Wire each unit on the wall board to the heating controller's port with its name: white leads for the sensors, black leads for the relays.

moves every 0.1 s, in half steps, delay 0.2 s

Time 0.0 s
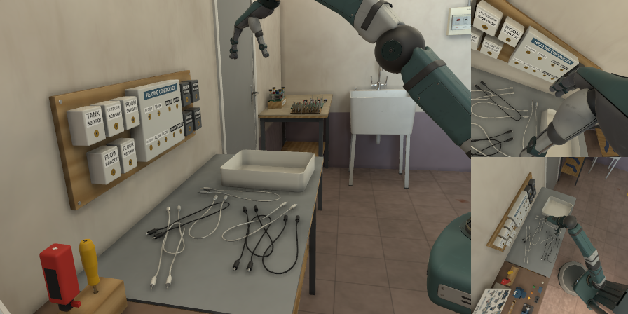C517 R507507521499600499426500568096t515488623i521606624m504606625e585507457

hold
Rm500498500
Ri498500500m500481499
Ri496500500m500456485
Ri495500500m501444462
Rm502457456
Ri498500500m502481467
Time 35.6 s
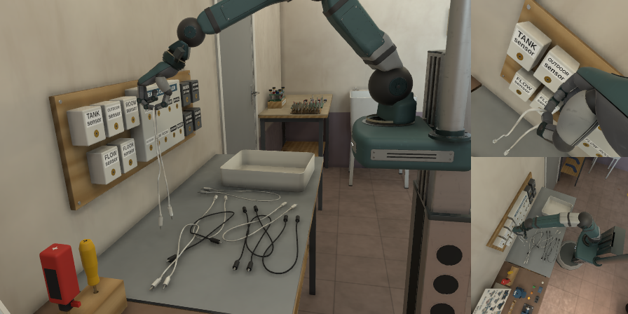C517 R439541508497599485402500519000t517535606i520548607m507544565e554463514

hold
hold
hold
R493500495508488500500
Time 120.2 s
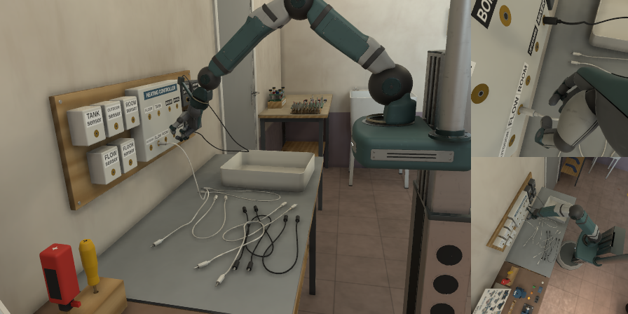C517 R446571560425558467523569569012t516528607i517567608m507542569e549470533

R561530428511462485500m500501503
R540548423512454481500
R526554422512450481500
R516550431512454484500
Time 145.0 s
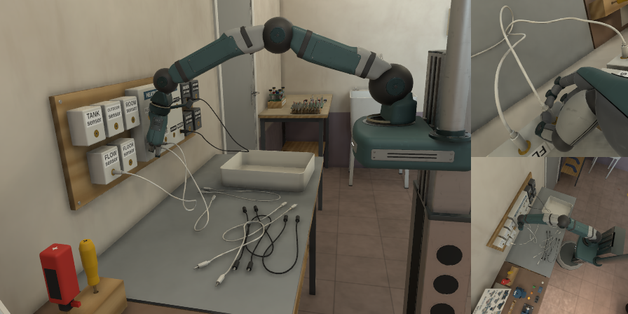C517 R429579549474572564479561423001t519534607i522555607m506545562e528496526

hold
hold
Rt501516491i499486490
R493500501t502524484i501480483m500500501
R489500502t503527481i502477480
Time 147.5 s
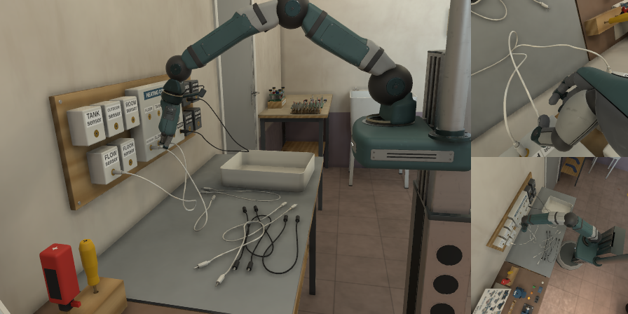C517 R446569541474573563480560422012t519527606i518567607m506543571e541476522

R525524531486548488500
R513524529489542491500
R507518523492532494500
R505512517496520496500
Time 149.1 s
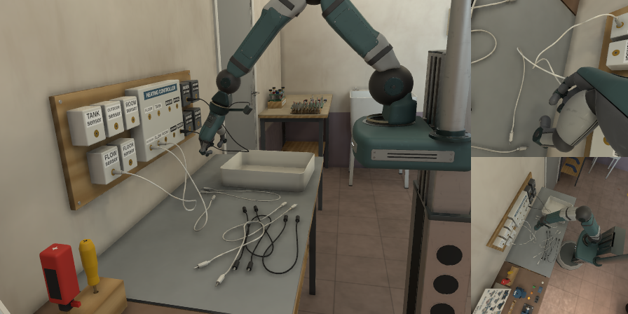C517 R478585552508586551422537450012t518528606i518566607m506543574e554465526

R493580582493540522500
R493580585493540522500
R493582585493540525500
R492576577495536524500
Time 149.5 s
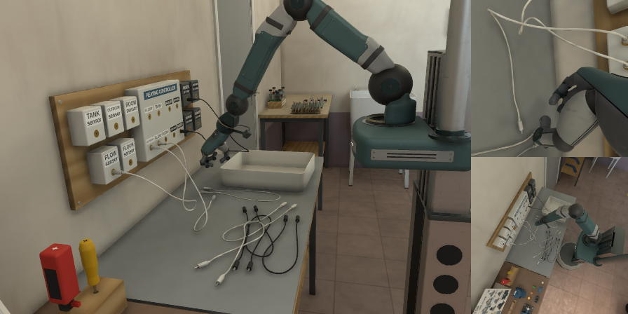C517 R477603568509590542405521476012t518528606i518566607m506543574e546474536

R494566568495530521500
R496550552498522515500
R498536537499514511500
R499518520500508506500
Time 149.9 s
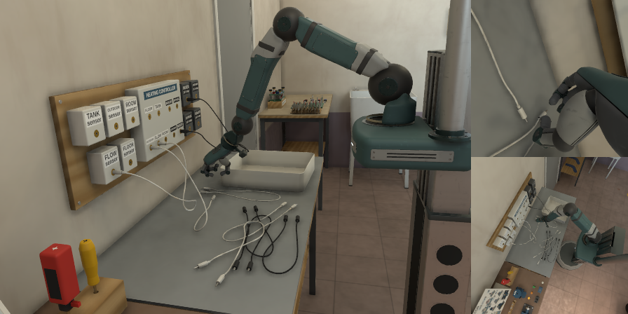C517 R475619585504593536400503503012t518528606i518566607m506543574e539490549

hold
hold
R500500500
R497504500
R493522501
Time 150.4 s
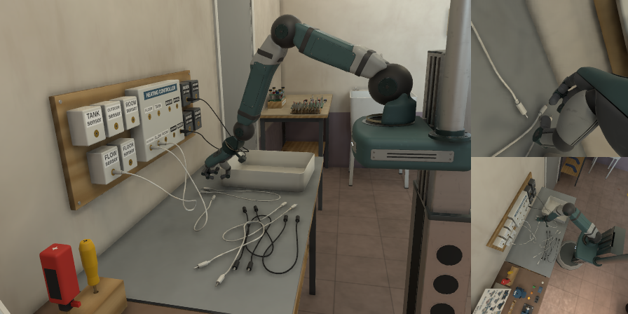C517 R475621587503594535400501506012t518528606i518566607m506543574e538493551

R486544502501498501500
R479562503
R476570503
R481560503501498501500t500503499i500497499m500500499
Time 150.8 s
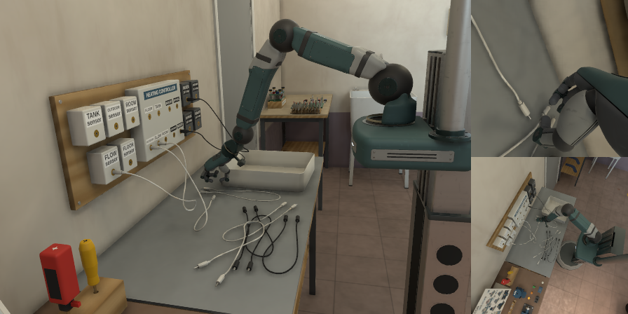C517 R473628588502593536400500505012t518528606i518566607m506543574e535501552

R490546501t500501500i499500500m500501500
R496536498i500499500
R499528499m500500501
R499514499
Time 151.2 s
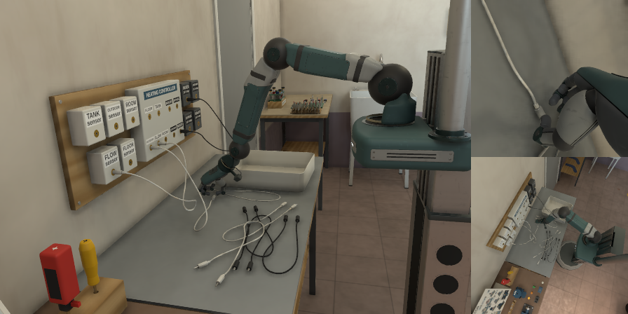C517 R469639588501593536400500504010t518529606i518565607m506543573e532509553

hold
hold
Rt500505500i500496501
hold
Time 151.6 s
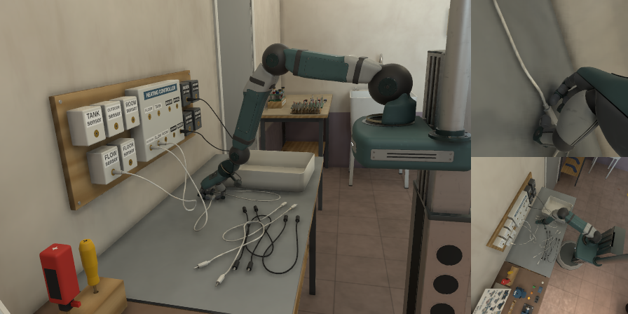C517 R469643588501593536400500504011t518529606i518565607m506543574e531513554

Ri501495500
Ri501495500
R501502501t500501500i501495500
Rt500501500i500495500
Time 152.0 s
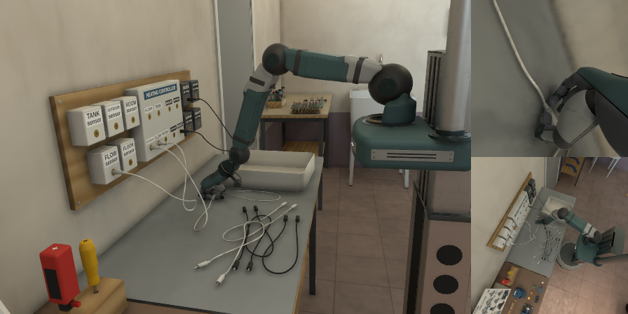C517 R469643588501593536400500504004t518533606i518561608m506543574e531513554

Rt500499500i499500500
Rt500501499i500499499m500500499
Rt501504498i501497498m500500497
Rt501506497i501494497
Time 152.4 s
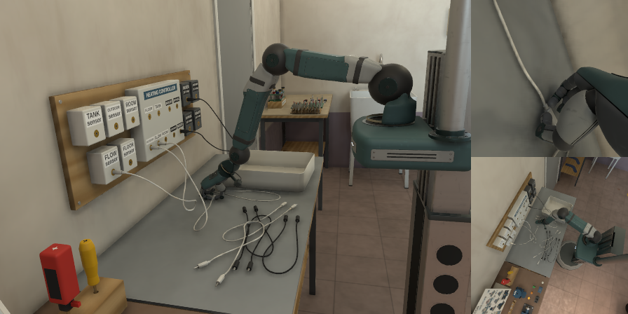C517 R469643588501593536400500504002t518533606i518558607m506543574e531513554

Rm500500497
Rt500504498i500496499m500500497
Rt500502499i500498500m500500497
Rm500500497
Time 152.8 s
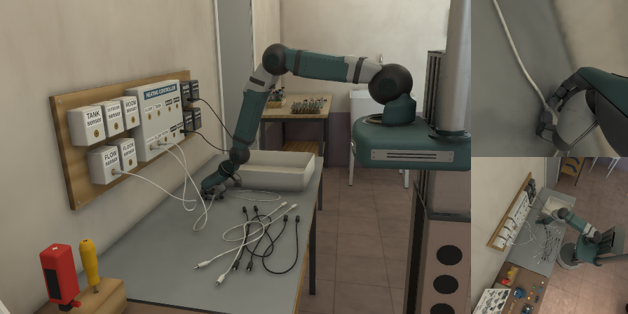C517 R469643588501593536400500504001t518534606i519557607m506543570e531513554

Rm500500497
Rm500500497
R500498500
R500490500
R500466500
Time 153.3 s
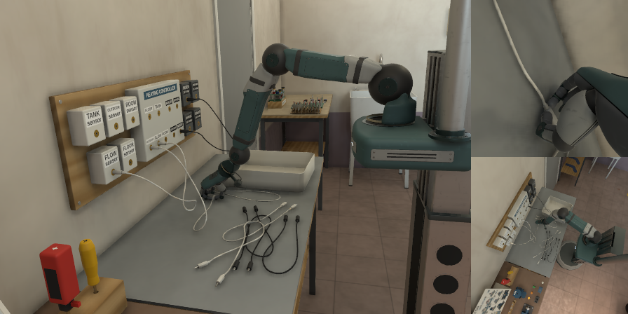C517 R469643588501593536400500504001t518534606i519557607m506544567e531513554

R503442500t500503499i501497499m500501499
R517418495502498496500
R532404490503494494500
R549394485506492492500i500496499
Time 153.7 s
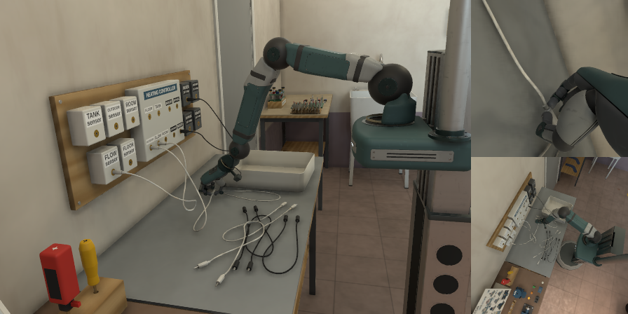C517 R470634588501593537400500504001t518534606i519557608m506544565e534502552

R560392483508490490500t500504498i500496498
R563392480508488490500t500505498i500495498m500500499
R558392474508486490500t501506497i501495497
R540394458509478486500t501507497i501494497m500501498
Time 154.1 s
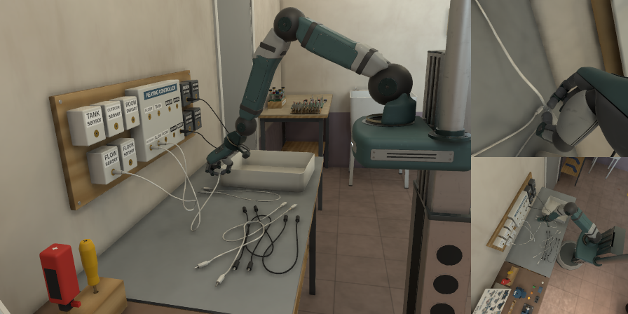C517 R479614585503591540400504498001t518534606i519556608m506544565e542485548

R514400438511470485500
R481418420511462485500
R453436407510456488500t501508496i501493496
R438448402510456488500
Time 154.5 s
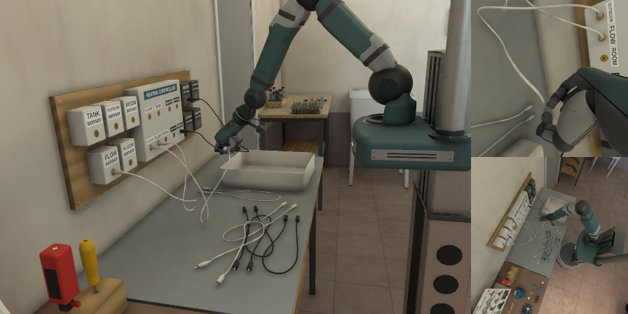C517 R487591576503588547402513483001t518534606i519556608m506545563e556466538

R433454399510456488500
R431456398510456491500
R430454396512456492500
R431454395512458492500
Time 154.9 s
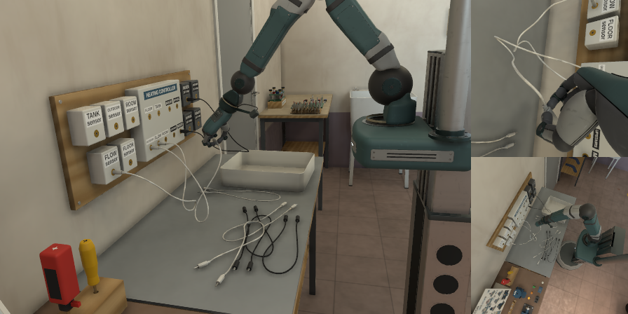C517 R476579556495584554414524454001t518535606i519556608m506545563e559461528

R431456395512458492500
R433456396510460493500
R434456398512462495500
R434456398512460495500
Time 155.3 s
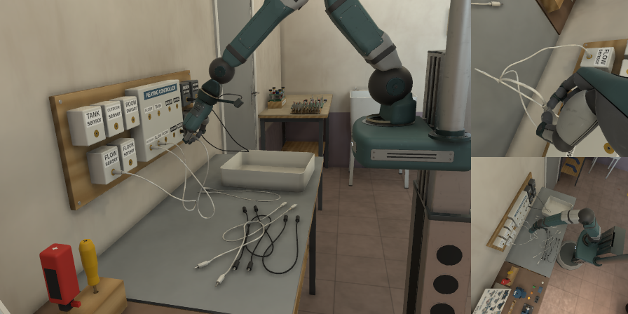C517 R460569535481579558435534432001t518535606i519556608m506545563e556462519

R434458401512462495500
R431460409510466496500
R427464423510470496500
R423480457509480498500
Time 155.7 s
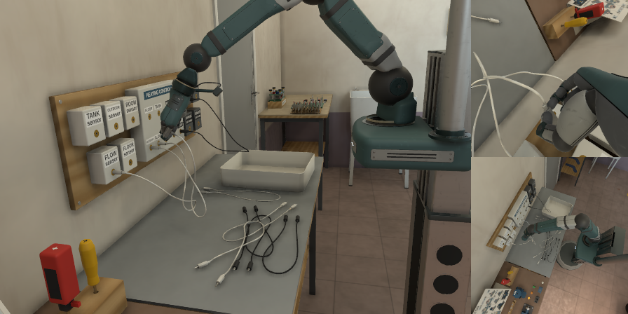C517 R445559514468576557458543420001t518535606i519556608m506545563e550467512

R421494491504490499500
R434500508503498500500
R454500512501500501500
R477498507
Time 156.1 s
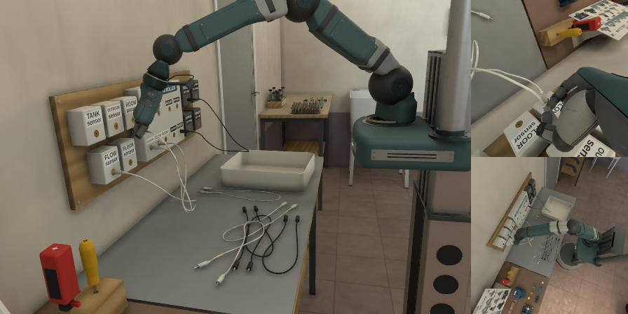C517 R427554504462573556473549417001t518535606i519556608m506545563e536481508

Rt501506497i501494497
Rt501504498i501496498
R501500501t500503499m500499501
hold
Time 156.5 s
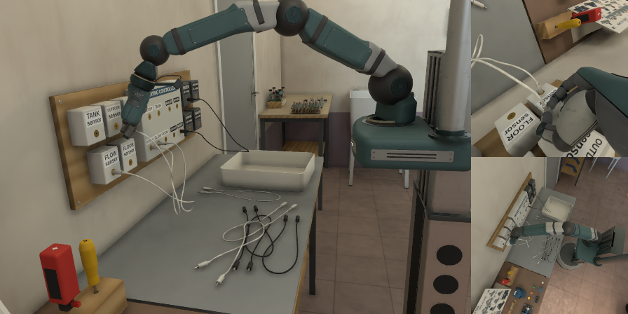C517 R422554505461573557473549418001t518535606i519556608m506545563e534484508

Ri500497499m500499502
hold
R499498501500500497500
R493498504499502487500
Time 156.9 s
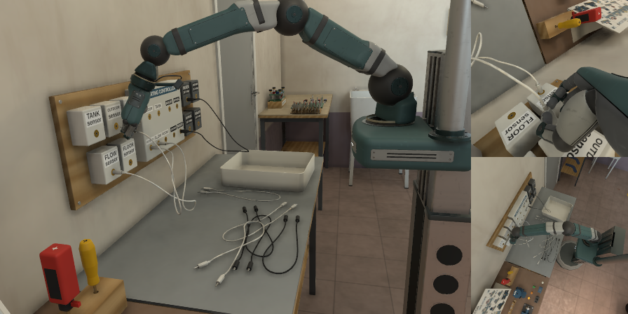C517 R422554506461573557472549418001t517534606i519556608m506544564e534484508

R488498505500506479500
R487498504t501504498i501496498
R488498505
R491494505500500500500
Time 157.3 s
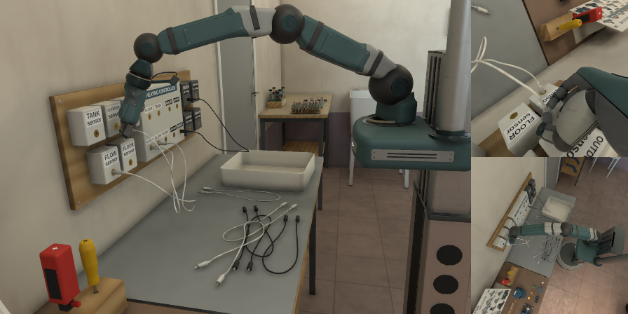C517 R422554506469576557475552418001t517534606i518557608m506544565e530491508

R493494504
R493494501501496501500
R496490498503494503500
R499488499503492506500
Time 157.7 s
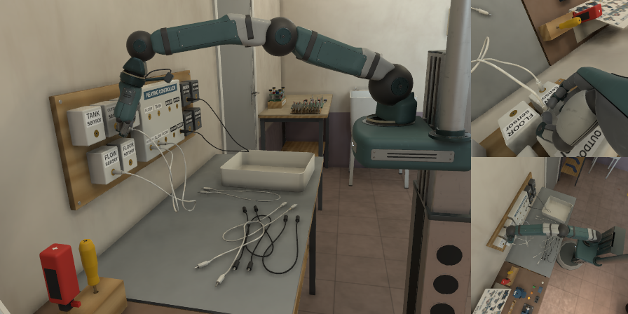C517 R419553507470576558476552418001t518534606i519556608m506544565e527497508

R499492499501494504500
R499496499500500497500t500505498i501495498m500500499
R500498500499504493500t500506497i501494497m500501499
Rt500507497
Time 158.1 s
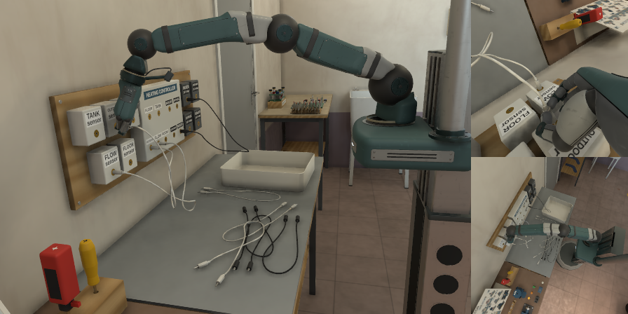C517 R419551506466574557478553418001t518534606i519557608m506544565e527496508

Rt500506498m500501499
Rt500505498i500495497
Rt500503499i500496498
Rt501504498m500499501
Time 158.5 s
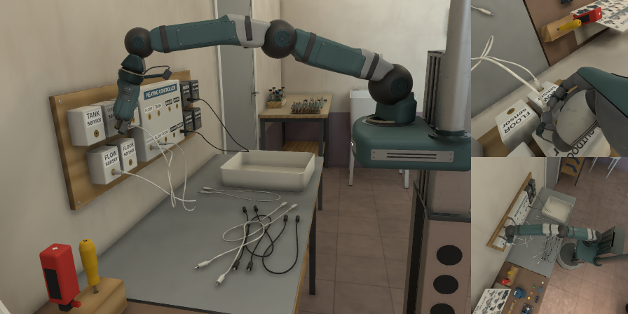C517 R419551506469576557478553418001t518534606i519557608m506545564e527498508

Ri501495497
R499500501t501505498
Rt500506497i501494496m500500499
R496500501
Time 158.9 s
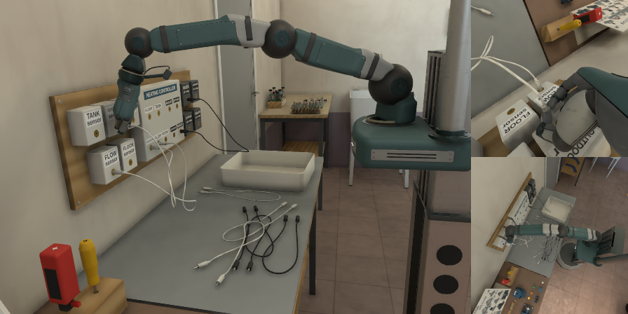C517 R419551506469576557478553418001t518534607i518557608m506545564e527498508

R493500504t500508497i501493496
R490500504t501509496i502491495
R490500504t501510495i502490494
R493500504t500511494i502489493
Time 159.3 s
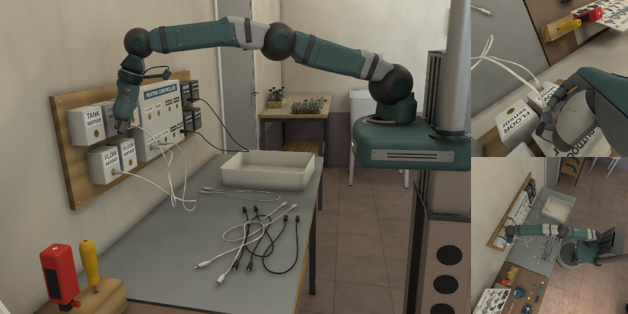C517 R418552507469576558478553418001t518534606i518557608m506545563e526500508

R494500503t500512494i502488493
Rt500513493i503487492
R497500503
hold
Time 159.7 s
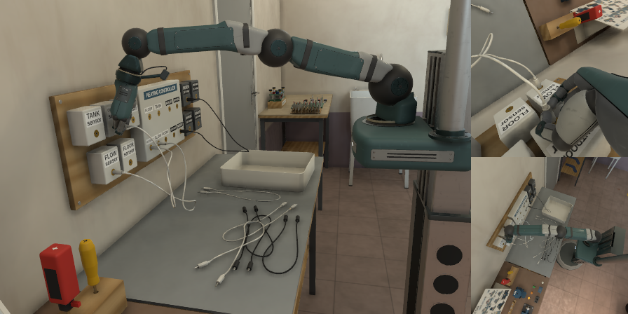C517 R417552507469576558478553418001t519535606i519557608m506545563e524504508

R496500501500500500500
R497498503
hold
hold
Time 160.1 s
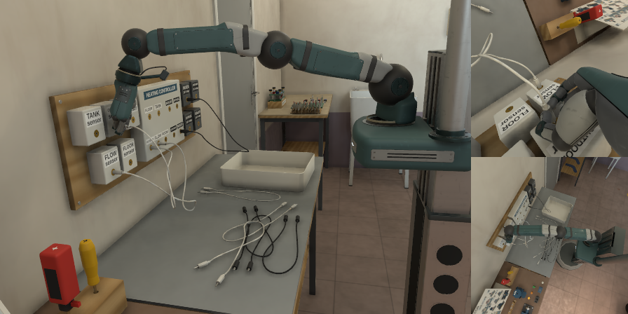C517 R417552507469576558478553418000t519535606i518556608m506545563e524506508

hold
hold
Rt500515492i504485490
R497498503t501523485i505478482
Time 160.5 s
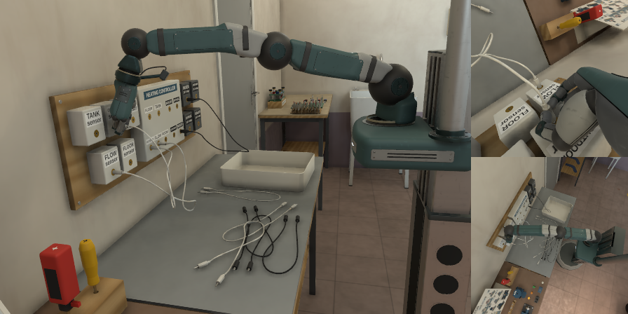C517 R417552507469576558478554418000t519535606i518556608m506545563e524506508

R494496505t502526482i506476479
R493496507t502527481i506475478
R493498507
R494498508
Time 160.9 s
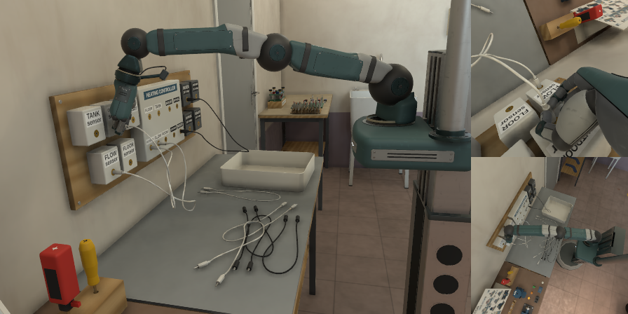C517 R417552507469576558479554418000t519535606i519557608m506545563e523507508

hold
hold
hold
R493498507501498504500
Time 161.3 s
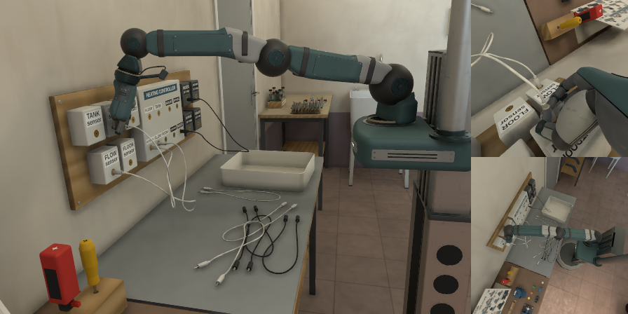C517 R417552507469576558479554418000t520536606i519557608m506545563e522510508

R491498508501496507500
R490496509501496510500
R487496509501496510500
R483496510502496509500
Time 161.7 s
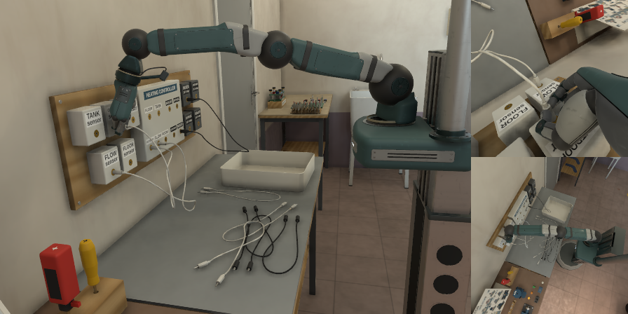C517 R416552507465574558479554418000t520536606i519557608m506545563e525502508

R480498510501498507500
R481496509t502525482i506474479
hold
R483496508500500503500
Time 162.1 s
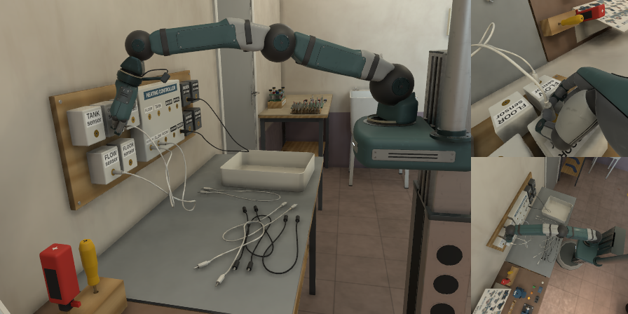C517 R415552508461572557479554418000t521537605i519557608m506545563e525501509

hold
R487496506
R496496504
R504496502500500503500t500519489i504479485
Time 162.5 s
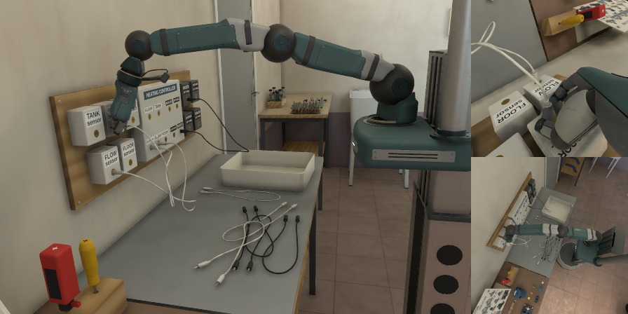C517 R415551508461572557479554418000t521538604i519557609m506545563e525501509

R507498502t500507497i501492496
Rt501499500i500501500
Rt502496501i500503500
Rt501494501i500504499
